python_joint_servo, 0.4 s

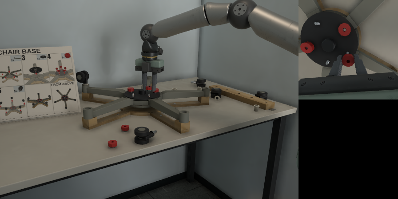R joints 9 61 22 50 -20 72 -91, 738 3 108, 0 1 -100, -98 -17 0, 29. Torso joints 460. Camera 75 974 427, 54 -79 -30, -82 -57 1
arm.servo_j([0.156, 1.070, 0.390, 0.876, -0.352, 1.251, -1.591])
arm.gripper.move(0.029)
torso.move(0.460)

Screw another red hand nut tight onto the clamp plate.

arm.servo_j([0.158, 1.077, 0.391, 0.883, -0.356, 1.236, -1.608])
arm.gripper.move(0.000)
